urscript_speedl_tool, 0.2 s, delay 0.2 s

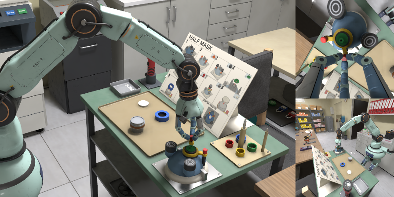R 171 782 1065, 14 99 -6, -67 14 73, 11, tips 0 -14 147, 10 6 146, -12 7 147. Base. Camera 896, 1 52 86, 100 -3 0

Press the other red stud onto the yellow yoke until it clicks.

speedl(in_tool([0.000, 0.001, 0.006, 0.00, 0.00, 0.00]), a=5)
rq_move(255)
set_thumb([0.000, 0.000, 0.000])
set_index([0.005, -0.004, 0.001])
set_middle([0.000, 0.000, 0.000])
set_base([0.000, 0.000, 0.00])
